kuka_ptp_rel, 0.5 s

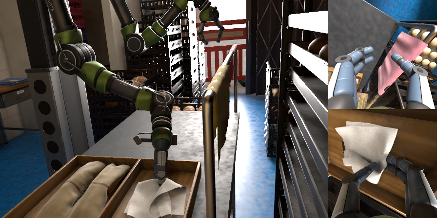R joints 3 4 64 -67 -65 -85, 473 -384 38, 0 -36 -93, -32 88 -34, 20, tips 0 -19 145, 12 18 146, -12 18 147. L joints 5 12 122 -9 -89 -167, 555 275 388, 9 -1 -100, 94 34 8, 40, tips 0 29 146, 12 -28 146, -12 -28 146. Torso joints 836. Base. Camera 716 -1063 470, -29 91 -29, 96 28 -8

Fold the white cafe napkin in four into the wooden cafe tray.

R: PTP_REL {A1 2.29, A2 0.46, A3 2.34, A4 7.15, A5 -1.51, A6 -0.90}
R: GRIP(24.4)
